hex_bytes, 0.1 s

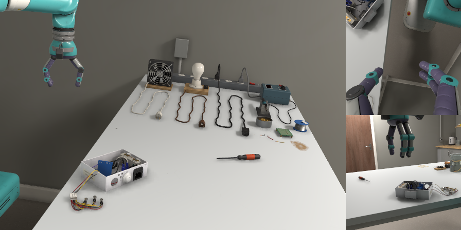R -285 353 1183, 0 100 2, -99 1 -16, 62, tips 0 -43 122, 10 34 123, -10 34 123. Camera 573, 4 34 94, 99 -11 0

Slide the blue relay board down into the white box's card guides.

80080080080080080096F8008268008007D58008007D5800
